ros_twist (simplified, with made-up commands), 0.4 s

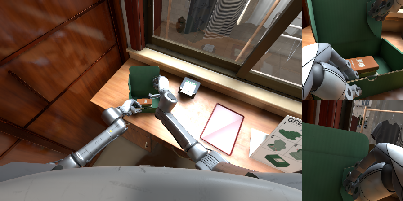R 664 0 142, 51 39 -77, 86 -23 45, 0, tips 19 52 131, 26 58 136, 5 48 132, -11 55 131. L 526 90 45, 8 -59 -81, -100 -7 -4, 0, tips 17 -44 133, 25 -56 135, 6 -56 135, -12 -56 131. Base. Head 2 58. Camera 119 4 816, 53 2 -85, 4 -100 0

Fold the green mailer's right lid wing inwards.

right_twist: {linear: {x: -0.096, y: -0.048, z: 0.017}, angular: {x: 0.30, y: 0.33, z: 0.26}}
right_gripper: {position: 0.000}
right_thumb: {thumb_x: -0.008, thumb_y: -0.043, thumb_z: 0.017}
right_index: {index_x: 0.006, index_y: 0.026, index_z: 0.013}
right_middle: {middle_x: 0.001, middle_y: 0.010, middle_z: 0.006}
right_ring: {ring_x: 0.000, ring_y: 0.000, ring_z: 0.000}
left_twist: {linear: {x: 0.000, y: 0.001, z: 0.000}, angular: {x: 0.00, y: 0.00, z: 0.00}}
left_gripper: {position: 0.000}
left_thumb: {thumb_x: 0.000, thumb_y: 0.000, thumb_z: 0.000}
left_index: {index_x: 0.000, index_y: 0.000, index_z: 0.000}
left_middle: {middle_x: 0.000, middle_y: 0.000, middle_z: 0.000}
left_ring: {ring_x: 0.000, ring_y: 0.000, ring_z: 0.000}
cmd_vel: {linear: {x: 0.000, y: 0.000}, angular: {z: 0.000}}
head: {pan: 0.00, tilt: 0.00}
